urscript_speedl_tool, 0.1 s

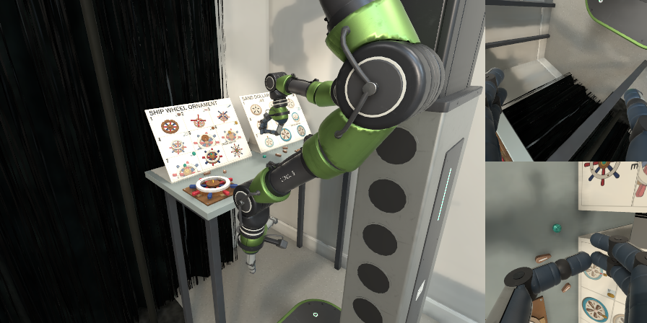R 107 312 1154, -32 89 33, -62 -46 63, 2, tips 0 15 127, 12 35 147, -12 34 147. L 36 488 632, 22 72 66, -42 68 -61, 126, tips 0 75 145, 12 -74 147, -12 -74 147. Base. Camera 1225, -1 35 94, 100 4 0

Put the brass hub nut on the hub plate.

speedl(in_tool([0.101, -0.108, 0.018, 0.30, 0.43, -0.98]), a=5) # right
rq_move(190) # right
set_thumb([0.000, 0.000, 0.000]) # right
set_index([0.000, 0.000, 0.000]) # right
set_middle([0.000, 0.000, 0.000]) # right
speedl(in_tool([0.000, 0.000, 0.000, 0.00, 0.00, 0.00]), a=5) # left
rq_move(0) # left
set_thumb([0.000, 0.000, 0.000]) # left
set_index([0.000, 0.000, 0.000]) # left
set_middle([0.000, 0.000, 0.000]) # left
set_base([0.000, 0.000, 0.00])
